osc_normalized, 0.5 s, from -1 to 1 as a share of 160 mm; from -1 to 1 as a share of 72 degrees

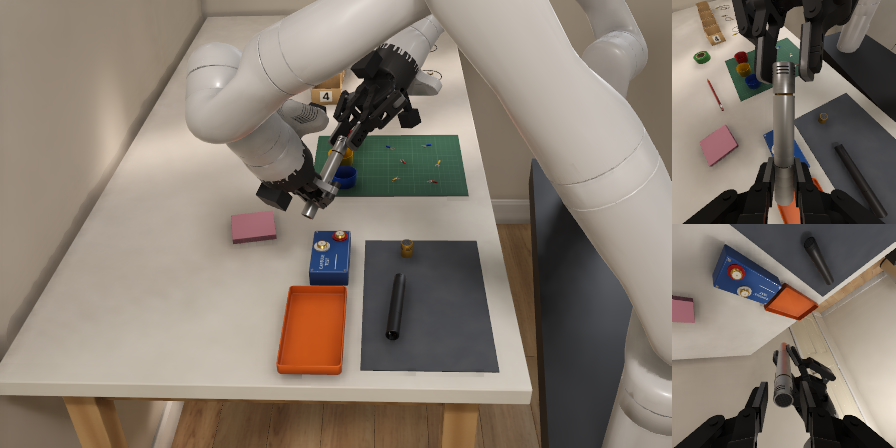R 476 -4 223, 39 78 -49, -76 58 30, 34. L 516 89 171, -15 -60 -79, -94 34 -8, 19. Camera 294 931 730, 18 -80 -58, -98 -19 -4

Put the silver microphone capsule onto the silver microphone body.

[-0.039, 0.014, 0.021, -0.104, -0.040, -0.013, 0.20, 0.027, -0.017, 0.023, 0.007, -0.037, -0.085, 0.99]
